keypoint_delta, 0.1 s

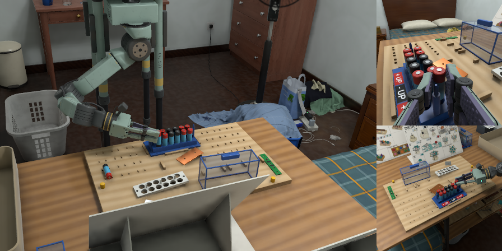R -88 740 1130, 97 25 -3, -3 1 -100, 17. Base. Camera 833, 2 53 85, 100 -4 0

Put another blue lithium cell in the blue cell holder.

R500506500500500495500500505 B500500500
